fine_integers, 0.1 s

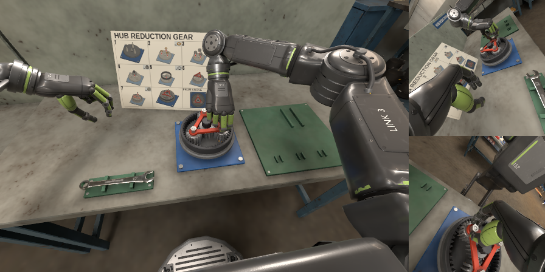R 449 -127 106, -1 0 -100, -100 6 1, 14, tips 15 31 124, 24 61 125, 7 60 126, -10 40 66, -22 39 59. L 479 222 170, 6 -17 -98, -34 93 -18, 26, tips 15 -27 124, 23 -67 126, 6 -67 125, -10 -40 66, -21 -39 59. Base. Head -9 50. Camera 99 -11 484, 63 -10 -77, -16 -99 0
44883,-12683,10567,21473,-22893,-108,1429,1465,3147,12445,2397,6120,12508,650,6033,12579,-1004,4024,6582,-2169,3930,5914,47860,22224,17047,-5364,30559,-2725,2554,1504,-2651,12433,2335,-6702,12564,612,-6708,12512,-992,-4013,6572,-2093,-3860,5934,0,0,0,-1569,8742

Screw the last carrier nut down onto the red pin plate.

44874,-12644,10554,21443,-22896,-59,1088,1465,3047,12445,2397,5719,12508,650,5933,12479,-1008,4002,6569,-2144,3924,5839,47851,22272,17036,-5369,30566,-2718,2569,1497,-2655,12436,2331,-6696,12566,611,-6792,12544,-999,-3987,6508,-2057,-3864,5939,-5,7,1,-1565,8740
